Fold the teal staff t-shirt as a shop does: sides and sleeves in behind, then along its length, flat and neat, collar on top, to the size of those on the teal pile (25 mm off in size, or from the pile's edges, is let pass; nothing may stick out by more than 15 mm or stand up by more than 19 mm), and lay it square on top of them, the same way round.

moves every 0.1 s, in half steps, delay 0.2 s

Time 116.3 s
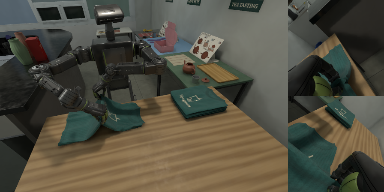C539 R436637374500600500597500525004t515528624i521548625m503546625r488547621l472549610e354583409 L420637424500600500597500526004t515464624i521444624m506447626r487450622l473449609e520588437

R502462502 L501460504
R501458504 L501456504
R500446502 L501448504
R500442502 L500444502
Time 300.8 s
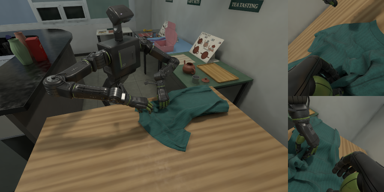C539 R496638392526596514596473509035t515522625i521572625m504572625r487572622l473575609e387586384 L524665426500600500480500598007t515465625i521441625m504444626r487444622l473443609e559621516

Lt500493499i500505500m500506499r500505500l500505500
Lt500491499i500506500m500507499r500505500l500505500
Lt500494499i500507499r500505500
Lt501495499i500508498m500503499
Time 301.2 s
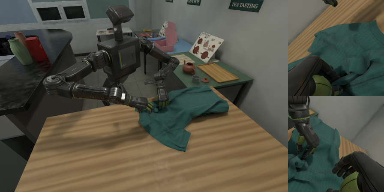C539 R496638392526596514596473509035t515522625i521572625m504572625r487572622l473575609e387586384 L524665426500600500480500598001t514463626i521445627m504448627r487450622l472449609e559621516

Lt502481493i499510496m500507496
Lt503467487i499516493m501510494
Lt505458480i498521490m502513493
Li496520490
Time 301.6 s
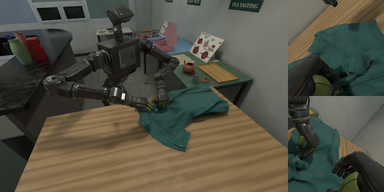C539 R496638392526596514596473509035t515522625i521572625m504572625r487572622l473575609e387586384 L524665426500600500480500598000t515462626i523448626m503450626r487453622l472451609e559621516

Lt504462481i493519491
Li496521490m503511494
Li498522490
hold
